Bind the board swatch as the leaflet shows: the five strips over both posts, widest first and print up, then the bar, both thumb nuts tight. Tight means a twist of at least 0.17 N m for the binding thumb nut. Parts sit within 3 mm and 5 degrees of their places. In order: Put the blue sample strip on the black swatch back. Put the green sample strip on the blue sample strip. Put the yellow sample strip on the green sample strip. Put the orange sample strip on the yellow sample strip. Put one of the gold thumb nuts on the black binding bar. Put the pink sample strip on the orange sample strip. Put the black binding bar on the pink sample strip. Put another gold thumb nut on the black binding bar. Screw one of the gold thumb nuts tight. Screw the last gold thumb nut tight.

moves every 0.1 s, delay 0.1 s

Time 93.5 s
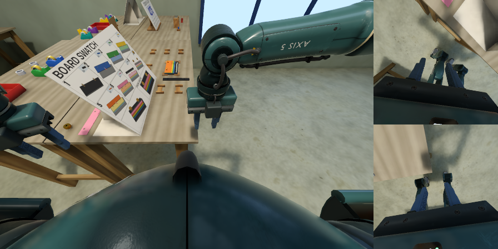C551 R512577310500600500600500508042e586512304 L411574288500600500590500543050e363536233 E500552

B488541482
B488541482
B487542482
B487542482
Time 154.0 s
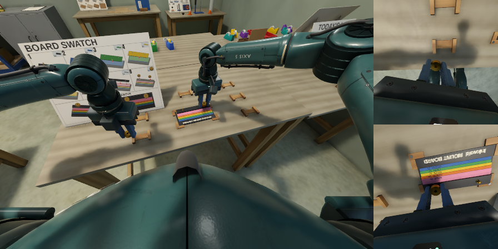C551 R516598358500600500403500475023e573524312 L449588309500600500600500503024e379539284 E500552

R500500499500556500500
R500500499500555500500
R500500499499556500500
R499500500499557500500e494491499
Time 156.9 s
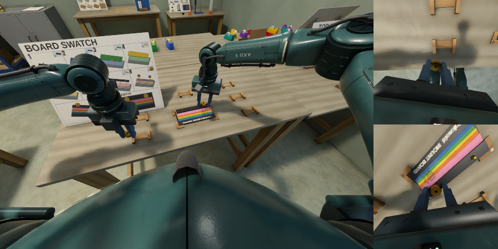C551 R516598358500600500401500513033e573523312 L449587309500600500600500503024e379539284 E500552

R500501500500444500500
R500501500500445500500
R500500500500445500500e501502500
R500500500500445500500
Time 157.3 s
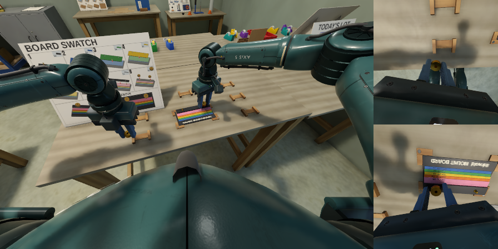C551 R516599358500600500424500435033e573526312 L449587309500600500600500503024e379539284 E500552

R500500500500445500500
R500500500500445500500
R500500500500444500500
R500500500500444500500
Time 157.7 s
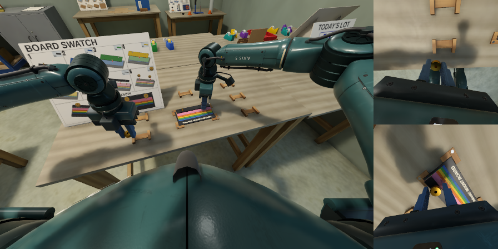C551 R516599358500600500496500400033e574527312 L449588309500600500600500503024e379539284 E500552

R500500499500444500500
R500500500500444500500
R500500500500444500500e499502501
R500500500500444500500
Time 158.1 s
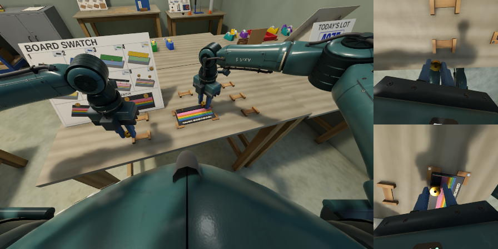C551 R516598358500600500571500430033e575529312 L449588309500600500600500503024e379539284 E500552

R500500500500444500500
R500500500500444499500
R500500500500444499500
R500500500500444500500
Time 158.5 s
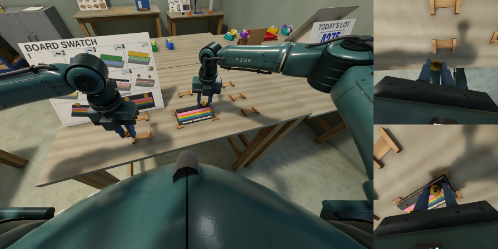C551 R516598358500600501600500505033e575530312 L449587309500600500600500503024e379538284 E500552

R500500500500457500500
R500500500500479500500
hold
hold
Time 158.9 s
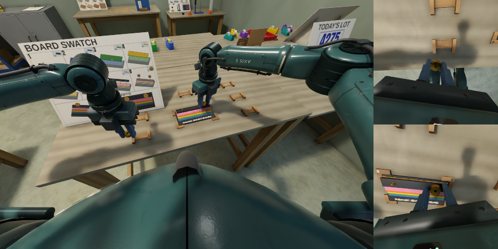C551 R516598358500600501579500561033e576532312 L449587309500600500600500503024e379538284 E500552

R500500500500500500480
hold
hold
hold
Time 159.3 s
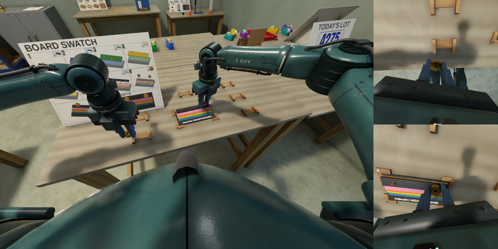C551 R516598358500600500579500561024e576532312 L449587309500600500600500503024e379538284 E500552

R500500500500512500500e499496500
R500500500500534500500
R500500500500551500500
R501500500500555500500
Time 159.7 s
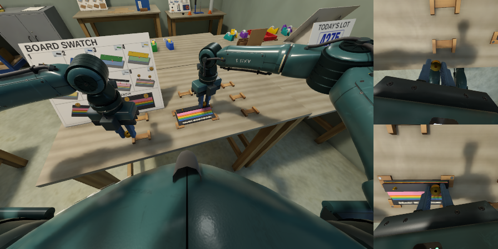C551 R516598358500600501591500541023e575531312 L449588309500600500600500503024e379539284 E500552

R501500500500555500500
R500500500500556500500e498495500
R500500500500555500500
R501500500500556500500
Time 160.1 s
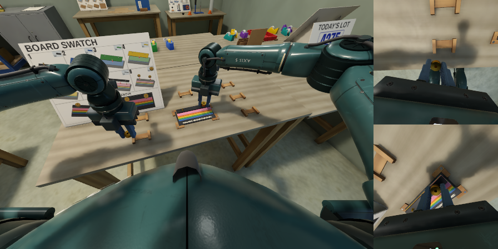C551 R516598358500600500592500462023e575530312 L449588309500600500600500503024e379539284 E500552

R501500500500556500500
R501500500500555500500
R501500500500556500500e498494500
R501500500500556500500
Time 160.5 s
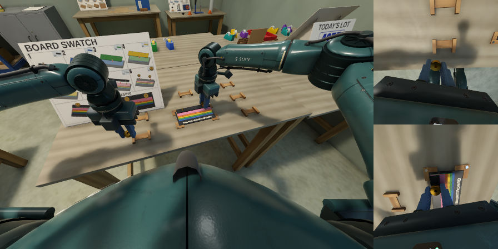C551 R516598358500600500534500406023e575528312 L449587309500600500600500503024e379538284 E500552

R501500500500555500500
R501500500500556500500
R501500500500557500500
R501500500500556500500e498491499
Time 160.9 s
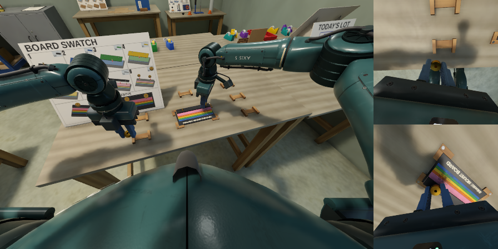C551 R516598358500600500454500411023e574526312 L449587309500600500600500503024e379538284 E500552

R501500500500555500500
R501500500500556500500
R500499500500557500500
R500499500500556500500
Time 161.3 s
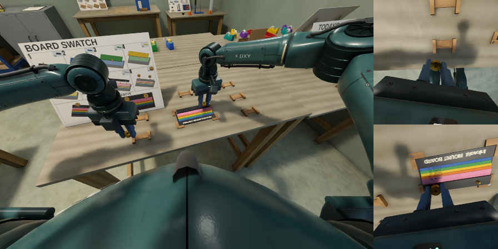C551 R516599358500600500403500474023e573524312 L449587309500600500600500503024e379538284 E500552

R500499500500555500500
R500499500500556500500
R500499500500556500500
R500499500500556500500
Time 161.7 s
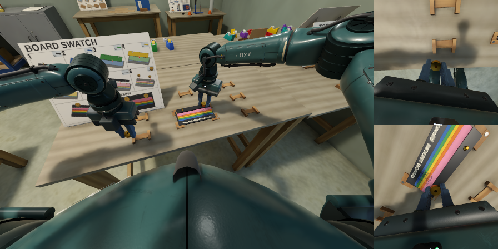C551 R517599358500600500416500554023e572521312 L449587309500600500600500503024e379539284 E500552

R500499500500555500500e494490499
R499499500500555500500
R499499500500556500500
R500499500500556500500
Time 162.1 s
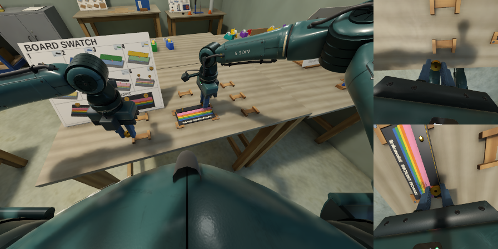C551 R517598358500600500483500598023e570518311 L449587309500600500600500503024e379538284 E500552

R500500500500543501500
R500499500500521501500
R500499500
hold
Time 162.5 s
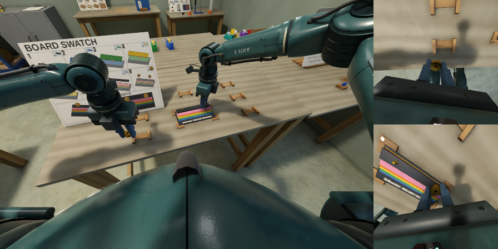C551 R516598358500600500542500591023e569515311 L449587309500600500600500503024e379538284 E500552

hold
R500500500500500500510
hold
hold
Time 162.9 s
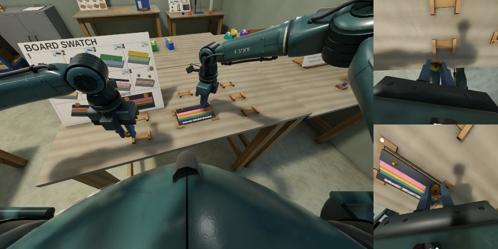C551 R516598358500600500542500591028e569515311 L449587309500600500600500503024e379538284 E500552

hold
R500500500500487500500
R500500500500465500500
R500500500500450500500
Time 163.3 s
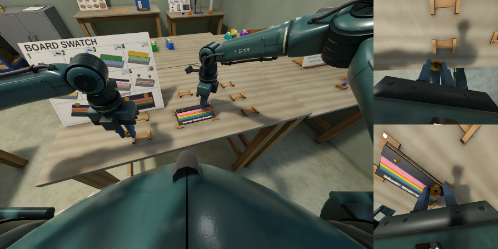C551 R516598358500600500529500596033e569516311 L449587309500600500600500503024e379538284 E500552

R500500500500445500500
R500500500500444499500
R500500500500444500500
R500500500500444500500
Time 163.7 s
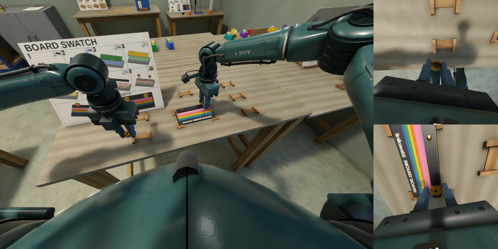C551 R516598358500600500450500587033e571519311 L449587309500600500600500503024e379538284 E500552

R501501500500445500500e503504500
R500500499500444500500
R500500500500444500500
R500501500500444500500
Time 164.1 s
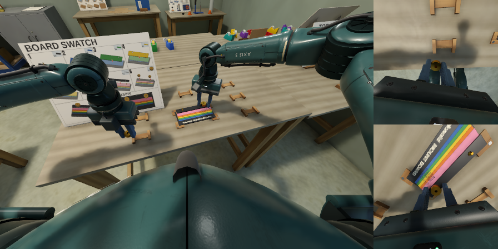C551 R516598357500600500402500522033e572522312 L449587309500600500600500503024e379538284 E500552

R500500500500444500500
R500500500500445500500
R500500500500445500500
R500500500500444500500
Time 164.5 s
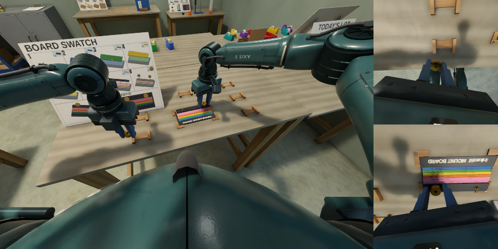C551 R516598358500600500418500443033e573525312 L449587309500600500600500503024e379538284 E500552

R500500500500445500500e501502500
R500501500500445500500
R500500500500445500500
R500500500500444500500
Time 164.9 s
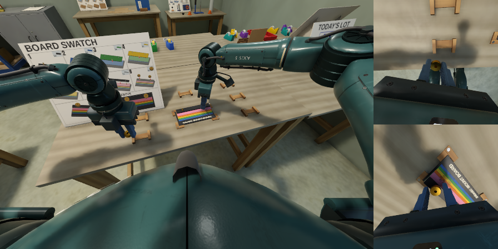C551 R516599358500600500487500401033e574527312 L449587309500600500600500503024e379538284 E500552

R500500500500444500500
R500500499500444500500
R500500500500444500500
R500500500500444500500e500500500
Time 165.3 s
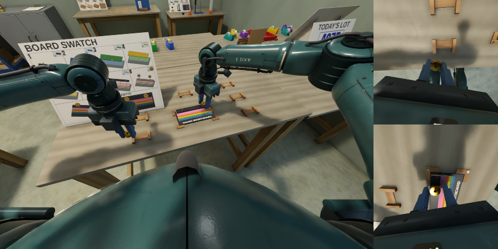C551 R516598357500600501564500423033e575529312 L449587309500600500600500503024e379539284 E500552

R500500500499444500500
R500500500500445500500
R500500500500444500500
R500500500500444500500
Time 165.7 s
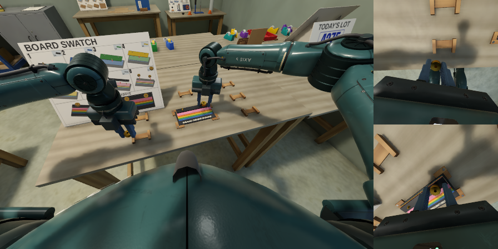C551 R517598358500600500600500495033e575530312 L449587309500600500600500503024e379538284 E500552

R500500500500444499500
R500500500500457500500
R500500500500479500500
hold
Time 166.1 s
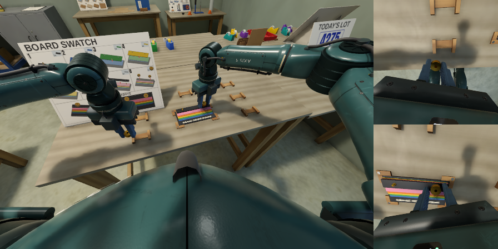C551 R516598358500600500580500561033e576531312 L449587309500600500600500503024e379538284 E500552

hold
R500500500500501500481
hold
R500500500500500500500
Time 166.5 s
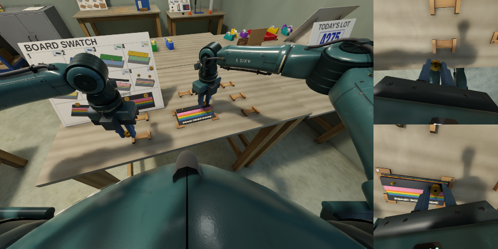C551 R517598358500600500579500561026e576531312 L449587309500600500600500503024e379538284 E500552

hold
hold
hold
R500500500500512500500
R500500500500534500500
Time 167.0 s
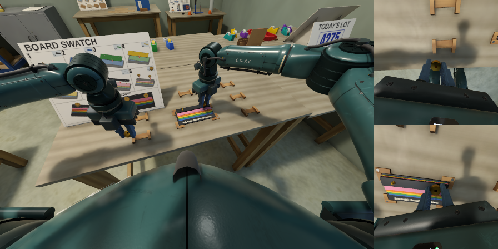C551 R517598358500600500580500560023e576531312 L449587309500600500600500503024e379538284 E500552

R500500500500550500500e498493500
R500500500500555500500
R500500500500555500500
R500500500500555500500
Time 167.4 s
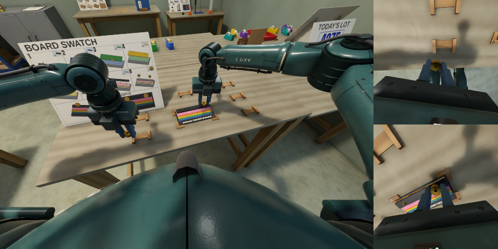C551 R516598357500600500600500492023e575530312 L449587309500600500600500503024e379538284 E500552

R501500500500555500500
R501500500500556500500
R501500500500556500500
R501500500500556500500
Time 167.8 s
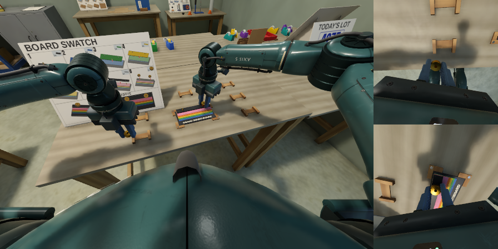C551 R516598357500600500562500421023e575529312 L449587309500600500600500503024e379538284 E500552

R501500500500556500500e498493500
R501500500500556500500
R502500500500556499500
R501499500500556499500
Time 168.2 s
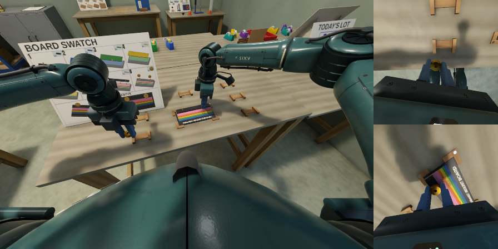C551 R516599358500600500483500401023e574527312 L449587309500600500600500503024e379538284 E500552

R501499500500555500500
R501499500500556500500
R501499500500556500500
R501499499500556500500e497492500
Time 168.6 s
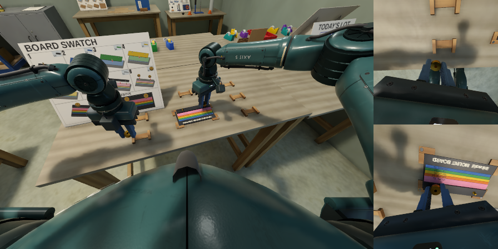C551 R516598358500600500416500446023e574526312 L449587309500600500600500503024e379538284 E500552

R501499499500555500500
R500499499500555500500
R500500499499555500500
R500500499499556500500
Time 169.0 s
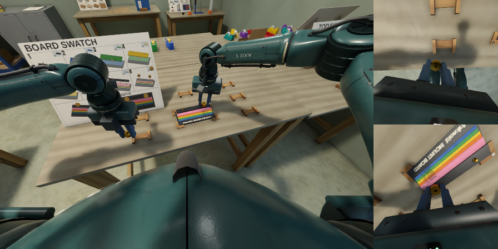C551 R517598358499600500403499525023e573523312 L449587309500600500600500503024e379538284 E500552

R500499499500556500500
R499499499500556500500e495490499
R499499500500556500500
R500499500500555500500
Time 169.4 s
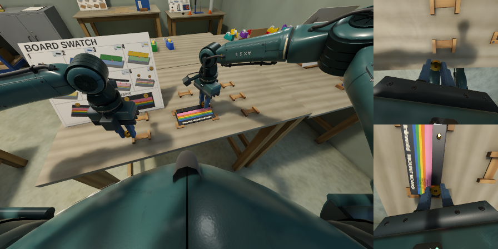C551 R516598357500600500453500588023e572520311 L449587309500600500600500503024e379538284 E500552

R500499500500556500500
R500499500500556500500
R500499501500543500500
R500500501500521501500
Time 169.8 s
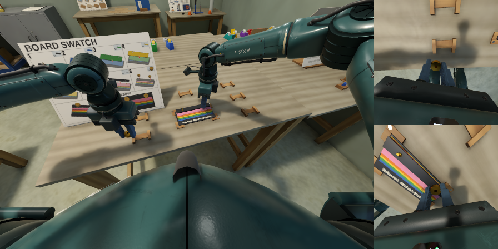C551 R516598357500600500532500595023e569517311 L449587309500600500600500503024e379538284 E500552

hold
R500499500500501500500
R500499500
hold
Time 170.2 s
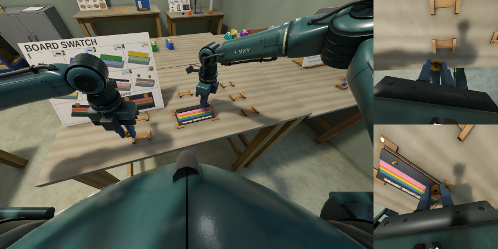C551 R516598357500600500542500591023e569516311 L449587309500600500600500503024e379538284 E500552

R500500500500500500510
hold
hold
R500500500
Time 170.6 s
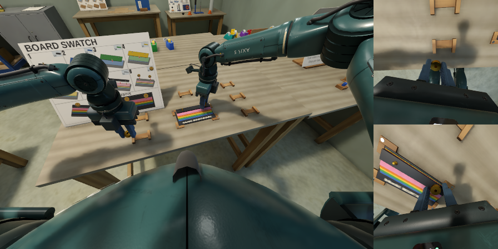C551 R516598358500600500542500591033e569516311 L449587309500600500600500503024e379538284 E500552

R500500500500499500500
R500500500500483500500
R500500500500462500500
R500500500500449500500
R500501500500446500500
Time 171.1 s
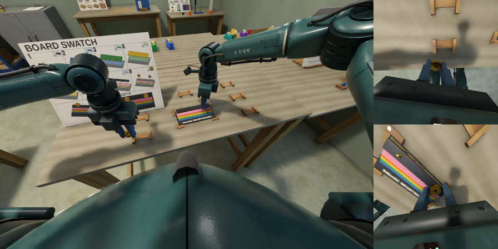C551 R516598358500600500515500599033e570517311 L449587309500600500600500503024e379538284 E500552

R500501499500446500500
R500500500500445500500e502505501
R500500500500445500500
R500500500500446500500
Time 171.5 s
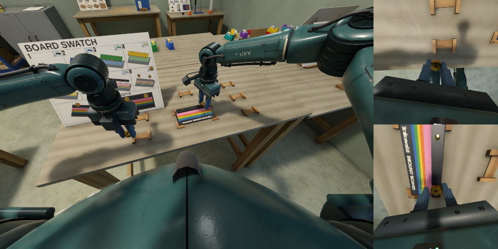C551 R516598358500600500439500579033e572520311 L449587309500600500600500503024e379538284 E500552

R501500500500446500500
R500500500500445500500
R500500500500446500500
R500500500500446500500
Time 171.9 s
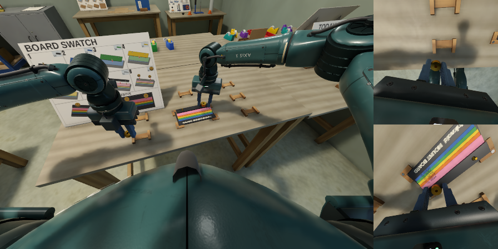C551 R516598358500600500401500510033e573523312 L449587309500600500600500503024e379538284 E500552

R500500500500446500500
R500500500500446500500e499502501
R500500500500445500500
R500500500500445500500
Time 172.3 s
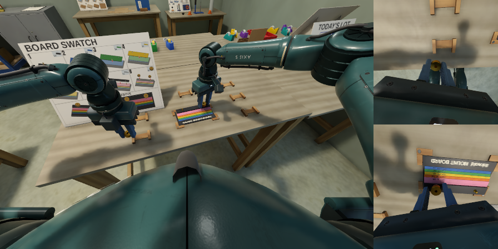C551 R516598358500600499424500435033e574525312 L449587309500600500600500503024e379538284 E500552

R500500500500446500500
R500501500500446500500
R500500500500461500500
R500500500500483500500
